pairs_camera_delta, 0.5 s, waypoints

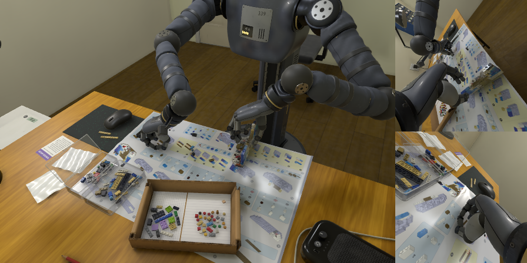R -139 56 911, 2 76 65, -94 -21 28, 2, tips 18 34 107, 18 56 109, 6 45 63, -10 42 56, -22 42 51. L 140 23 791, -4 90 44, 91 21 -35, 31, tips 15 -24 124, 24 -70 125, 7 -70 125, -10 -40 66, -21 -39 59. Camera 611, -7 -77 -64

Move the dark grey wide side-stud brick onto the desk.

R: position x=+0 y=+0 z=+0 rotation rx=+0.0 ry=+0.0 rz=+0.0 grip=+7 thumb thumb_x=+0 thumb_y=-5 thumb_z=+1 index index_x=-1 index_y=+6 index_z=+0 middle middle_x=+0 middle_y=-1 middle_z=+1 ring ring_x=+0 ring_y=+0 ring_z=+0 little little_x=+0 little_y=+0 little_z=+0 | L: position x=+0 y=+0 z=+0 grip=-1 thumb thumb_x=+0 thumb_y=-1 thumb_z=+0 index index_x=+0 index_y=+0 index_z=+0 middle middle_x=+0 middle_y=+0 middle_z=+0 ring ring_x=+0 ring_y=+0 ring_z=+0 little little_x=+0 little_y=+0 little_z=+0
